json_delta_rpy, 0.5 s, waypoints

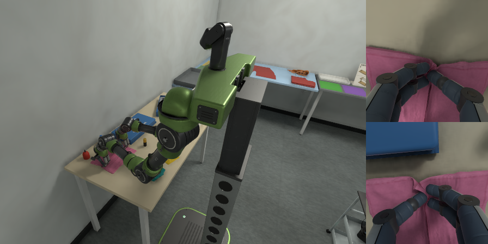R 662 -99 20, 0 0 -100, -100 2 0, 0, tips 0 -8 146, 12 7 146, -12 7 146. L 662 94 19, 0 -1 -100, 100 1 0, 0, tips 0 9 145, 12 -5 146, -12 -3 147. Base. Camera -159 750 1014, 33 -76 -56, -90 -43 6

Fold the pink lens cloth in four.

{"right": {"position": {"x": -10.7, "y": 0.0, "z": 51.1}, "rotation": {"roll": -0.1, "pitch": 0.0, "yaw": 0.0}, "thumb": {"thumb_x": 0.0, "thumb_y": 30.6, "thumb_z": -20.3}, "index": {"index_x": 0.0, "index_y": -23.1, "index_z": -12.3}, "middle": {"middle_x": 0.0, "middle_y": -23.6, "middle_z": -12.6}}, "left": {"position": {"x": -10.5, "y": 0.3, "z": 51.3}, "rotation": {"roll": 0.5, "pitch": 0.1, "yaw": 0.5}, "thumb": {"thumb_x": 0.0, "thumb_y": -28.5, "thumb_z": -17.9}, "index": {"index_x": 0.0, "index_y": 22.8, "index_z": -13.0}, "middle": {"middle_x": 0.0, "middle_y": 24.3, "middle_z": -14.3}}, "base": {"forward": 0.1, "left": -0.1, "turn_left": 0.0}}
